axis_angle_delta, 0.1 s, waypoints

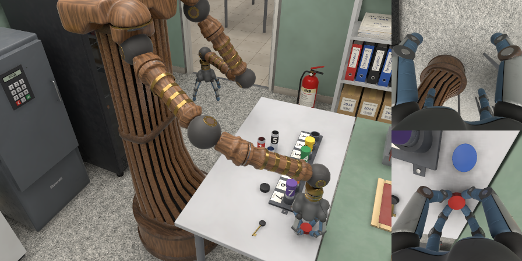R 815 -291 817, 0 0 -100, 88 -47 0, 39, tips 0 -29 178, 29 0 178, 0 29 178, -29 0 178. L -49 550 751, 0 0 -100, 38 93 0, 195, tips 0 110 179, 110 0 179, 0 -110 179, -110 0 179. Base. Camera 880 -1167 1937, -41 68 -61, 88 47 -6

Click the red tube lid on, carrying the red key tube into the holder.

right position: -0.1 0.0 -0.2; rotation: 0.70 -0.21 -0.68 0.6; gripper: 2.4; thumb: 0.0 1.1 -0.5; index: -1.6 0.0 -0.7; middle: 0.0 -1.7 -0.8; ring: 1.6 0.0 -0.7
left position: 0.0 0.0 0.0; rotation: -0.11 0.16 -0.98 0.9
base: 0.0 0.0 0.0
